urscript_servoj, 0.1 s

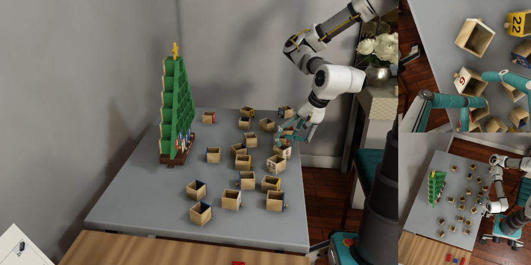R joints 51 24 -103 130 33 -115 153, 350 -53 61, 28 -29 -91, 62 -67 41, 57, tips 0 30 179, 33 19 199, -33 19 199. Torso joints 447. Camera 515 976 653, 12 -88 -47, -99 -12 -5
servoj([0.8908, 0.4184, -1.7958, 2.2686, 0.5825, -2.0009, 2.6762])
rq_move(171)
set_thumb([0.000, 0.030, 0.179])
set_index([0.033, 0.019, 0.199])
set_middle([-0.033, 0.019, 0.199])
set_torso([0.447])

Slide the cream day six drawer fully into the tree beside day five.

servoj([0.8671, 0.4215, -1.8305, 2.2131, 0.5325, -1.9449, 2.6639])
set_thumb([0.000, 0.029, 0.180])
set_middle([-0.033, 0.020, 0.199])
